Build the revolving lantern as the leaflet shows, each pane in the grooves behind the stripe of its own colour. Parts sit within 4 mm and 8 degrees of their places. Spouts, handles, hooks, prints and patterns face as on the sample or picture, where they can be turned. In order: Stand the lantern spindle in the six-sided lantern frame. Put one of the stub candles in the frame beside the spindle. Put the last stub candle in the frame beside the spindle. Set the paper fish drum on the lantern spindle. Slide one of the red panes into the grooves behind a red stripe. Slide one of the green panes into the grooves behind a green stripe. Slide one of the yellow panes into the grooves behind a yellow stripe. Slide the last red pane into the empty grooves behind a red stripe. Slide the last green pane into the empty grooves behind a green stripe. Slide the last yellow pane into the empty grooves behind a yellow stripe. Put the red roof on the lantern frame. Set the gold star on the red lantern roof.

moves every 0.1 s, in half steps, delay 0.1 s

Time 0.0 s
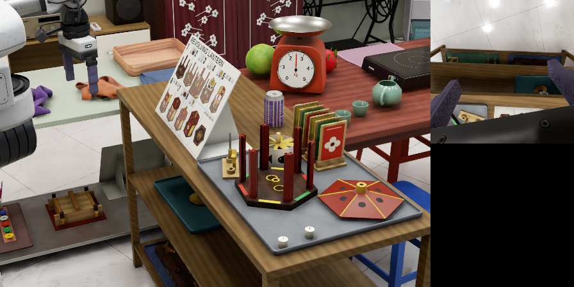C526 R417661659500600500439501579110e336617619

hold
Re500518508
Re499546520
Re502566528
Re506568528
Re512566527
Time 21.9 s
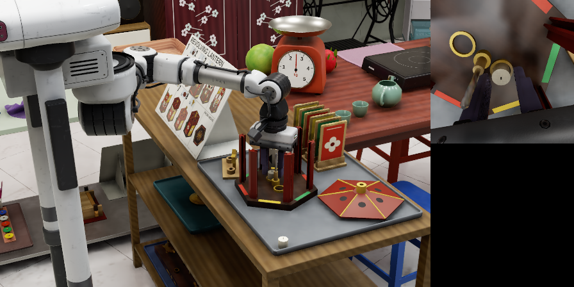C526 R534719643499600499410500543028e450655678

R500492500
R500480500
R500458500
R500430500e500462502
R500408492e504450502
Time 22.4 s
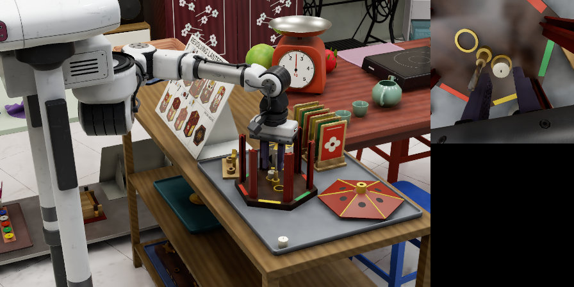C526 R534710643499600499409500543028e450650678

R499398482
R500406464500500500510
R501418442e528454494
R502440418e540456492
R501462404
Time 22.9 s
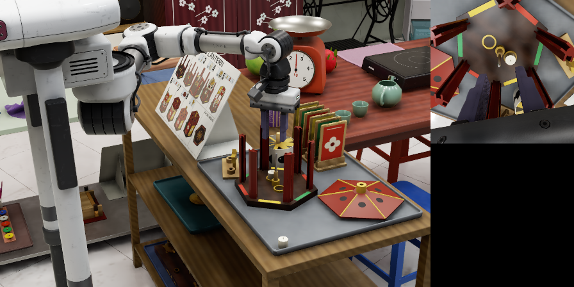C526 R534687631500600500409500542038e456638677

R500482396
R500496392
R502504392e575486476
R502504392e577484472
R500506394e580488466
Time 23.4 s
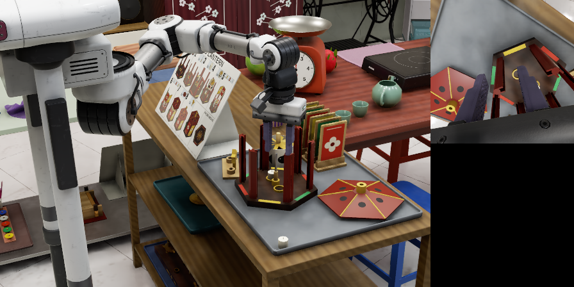C526 R534685602499600500409499542038e475633671

R500512394e582494461
R500524398e582496455
R501540402
R500560418
R501580436
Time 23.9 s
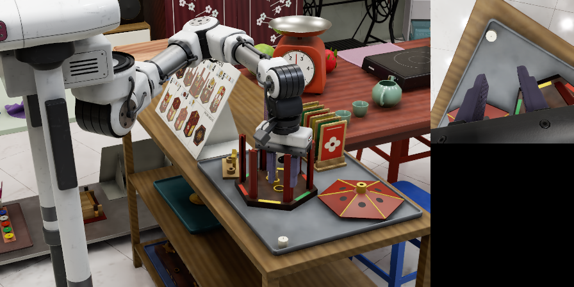C526 R533694576499600500409499542038e496634659

R500588458
R501582478e521536487
R500562492
R500536498
R500516500
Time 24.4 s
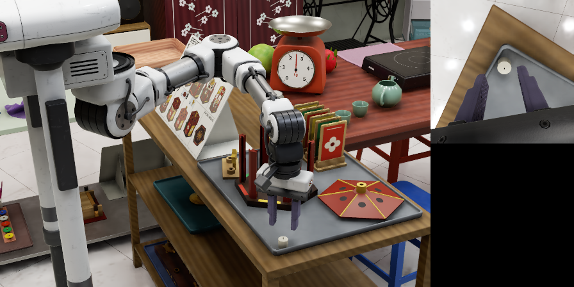C526 R533712570499600500409499542038e502643655

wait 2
R500500500
hold
R500506500
R500516502
R500530502
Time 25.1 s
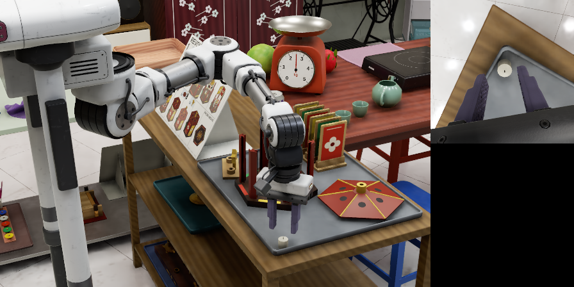C526 R533714570499600500409499542038e502644655

R500542502
R498540502
R498528502
R500514500
R500506500
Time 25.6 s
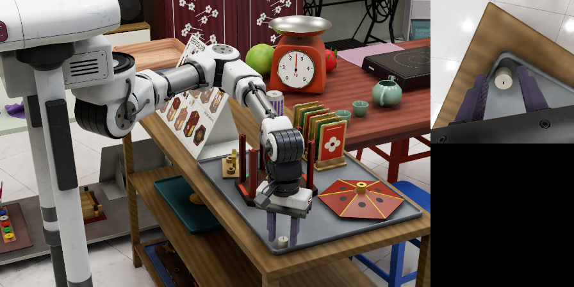C526 R533723571499600500409499542038e502649655

hold
hold
R500500500500500500479
hold
hold
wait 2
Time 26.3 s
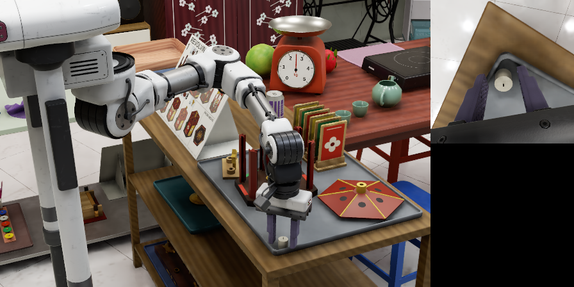C526 R533723571499600500409499542024e502649655

hold
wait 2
R500494500
R500482500e502482498
R500460502
R500432504
